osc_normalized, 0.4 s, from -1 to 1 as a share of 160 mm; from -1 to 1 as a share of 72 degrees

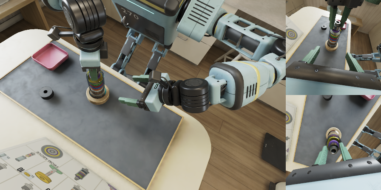R 508 47 1021, 0 0 -100, -79 -61 0, 39. L 494 177 1012, 7 -82 -57, -100 -7 -1, 84. Base. Camera 742 280 1476, -48 -11 -87, -49 86 16

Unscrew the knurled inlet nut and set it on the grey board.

[0.003, 0.000, 0.002, 0.000, 0.000, 0.000, 0.71, 0.000, 0.000, 0.000, 0.000, 0.000, 0.000, -0.53, 0.000, 0.000, 0.000]
